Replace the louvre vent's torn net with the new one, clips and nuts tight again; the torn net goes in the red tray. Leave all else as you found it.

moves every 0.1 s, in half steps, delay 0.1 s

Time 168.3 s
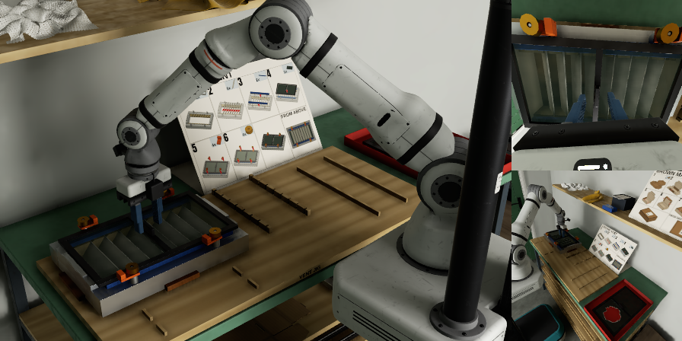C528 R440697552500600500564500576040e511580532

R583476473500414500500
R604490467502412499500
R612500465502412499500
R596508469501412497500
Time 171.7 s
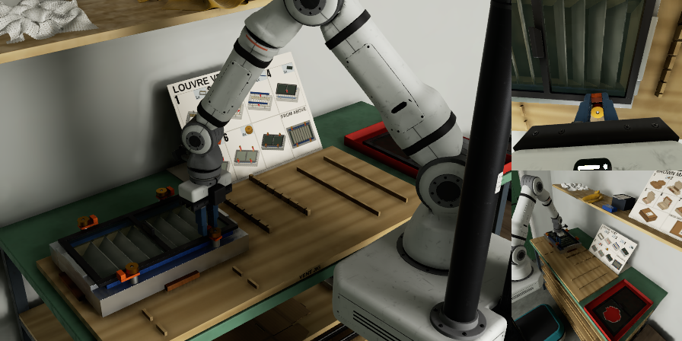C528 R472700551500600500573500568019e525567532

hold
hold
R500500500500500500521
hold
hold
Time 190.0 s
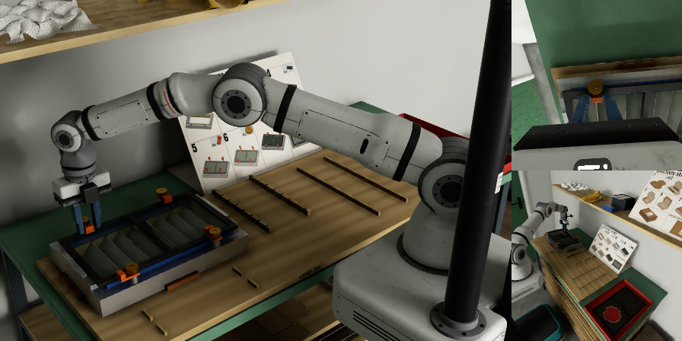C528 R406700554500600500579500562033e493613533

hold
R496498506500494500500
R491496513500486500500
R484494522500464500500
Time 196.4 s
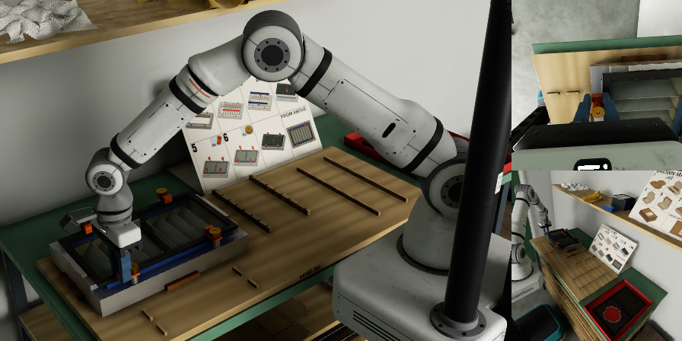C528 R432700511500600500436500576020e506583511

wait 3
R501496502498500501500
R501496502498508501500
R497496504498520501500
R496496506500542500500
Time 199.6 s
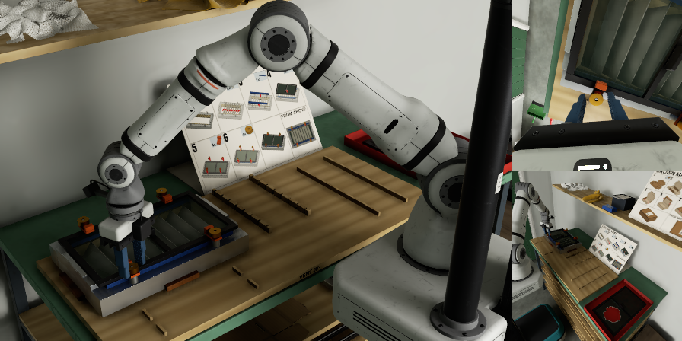C528 R437699515500600500538500592040e509579513

hold
hold
hold
R500500500499500498460
hold
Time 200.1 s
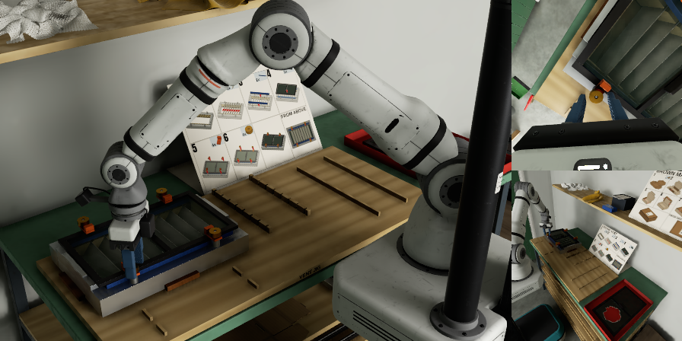C528 R438699515500600500512500599040e509579513

R500500500
hold
hold
hold
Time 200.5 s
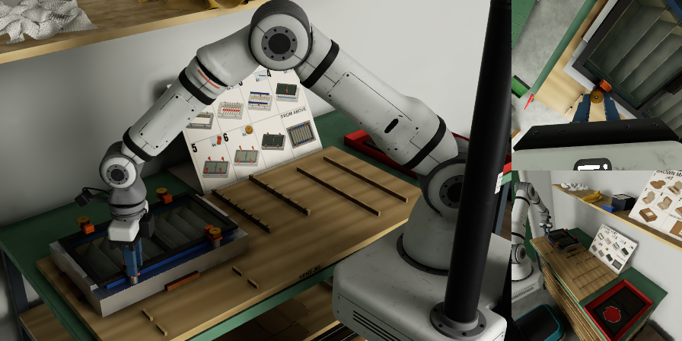C528 R438699515500600499512500599023e509579513

R500498500501512502500
R501498497500536500500
R500498496500564500500
R499498494500590500500
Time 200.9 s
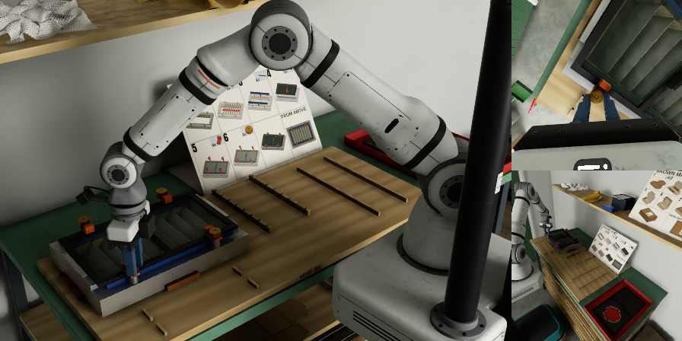C528 R438699515500600500523500597023e509579513

R497498495500606500500
R497498495500610500500
R496498497500608500500
R496498497500604500500
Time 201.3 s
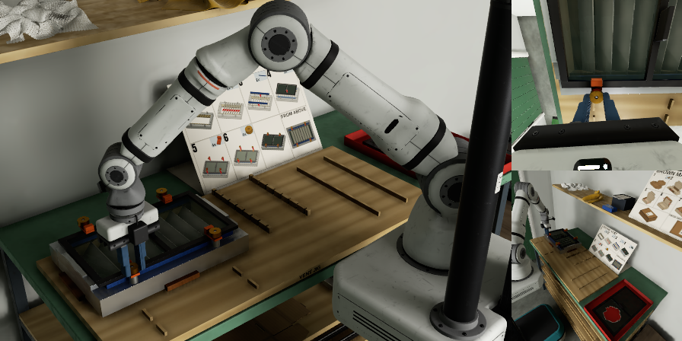C528 R437699514500600500580500560023e509579512

R497498499500592500500
R497498499498574501500
R499498498498550501500
R500498500500526500500
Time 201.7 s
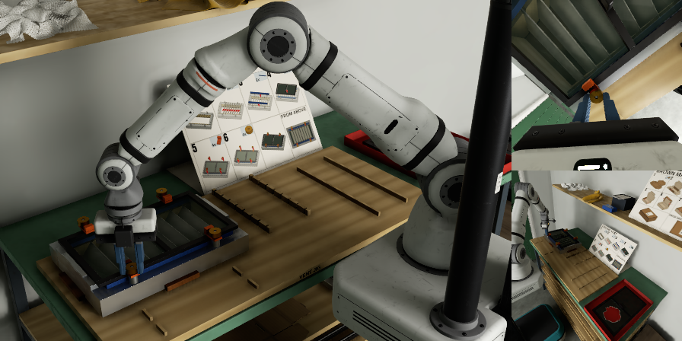C528 R436699514500600500600500501023e508580512

hold
hold
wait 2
R501498502501504502537
hold
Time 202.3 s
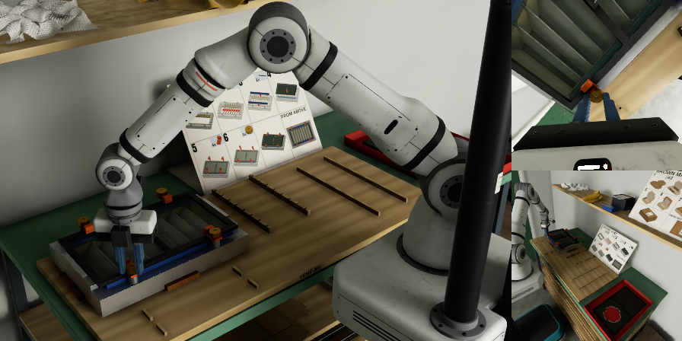C528 R436699514500600500600500491023e508580512

hold
hold
hold
hold
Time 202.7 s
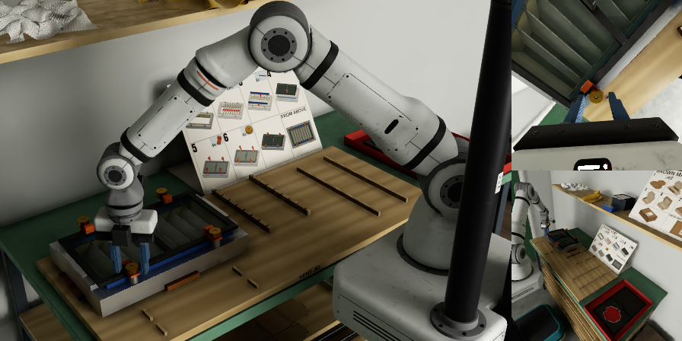C528 R436699514500600500599500490048e508580512

hold
hold
R500494500500496500500
R500484500500488500500
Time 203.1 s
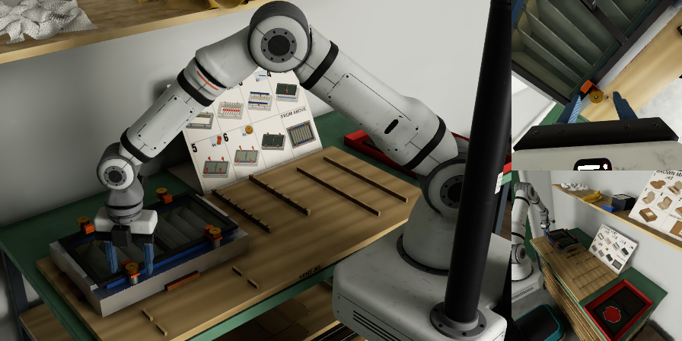C528 R436699514500600500599500490060e508580512

R503464496500474500500
R509444491500460500500
R519428479500448500500
R528418468500440500500
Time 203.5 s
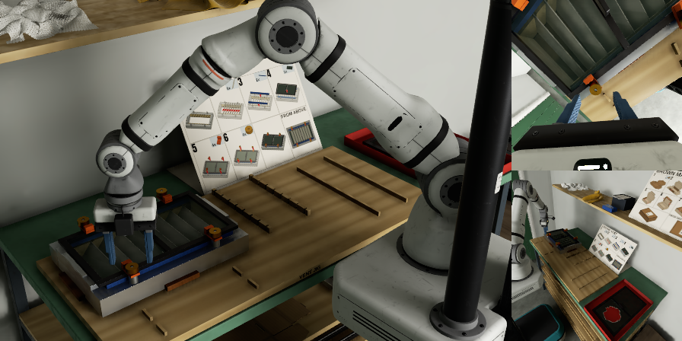C528 R437690513499600500599501512060e512576512

R537418459501438497500
R542424454501442497500
R535438459500452500500
R523456470500466500500
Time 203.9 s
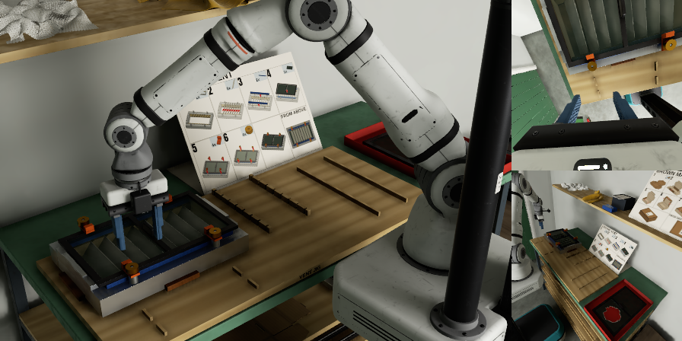C528 R445674504500600500586500552060e522566508

R514476484499482498500
R504490494499492498500
hold
R500500500
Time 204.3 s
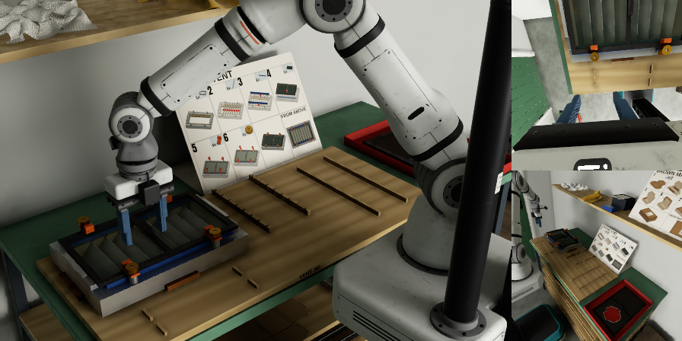C528 R447669501500600500578500562060e527562507

hold
hold
hold
hold
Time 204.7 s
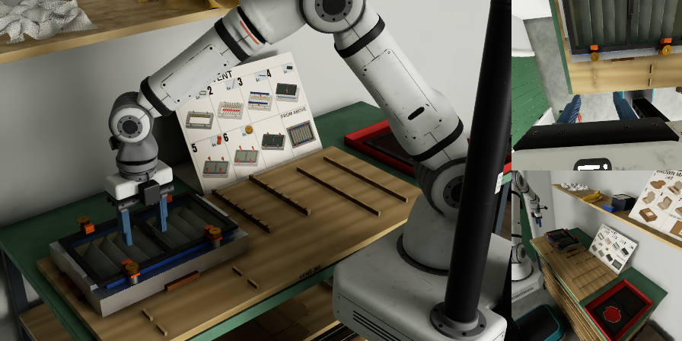C528 R447669501500600500579500562060e527562507

hold
hold
hold
hold
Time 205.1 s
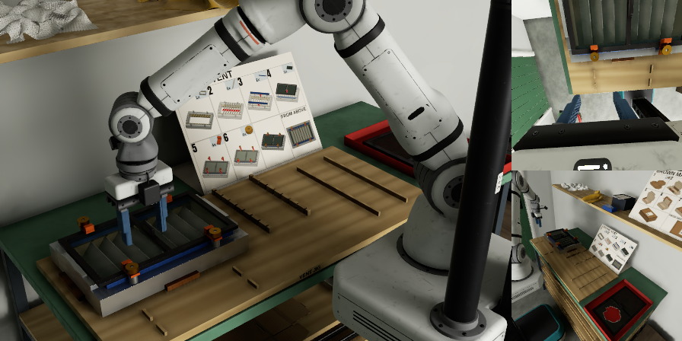C528 R447669501500600500579500562060e527562507

done
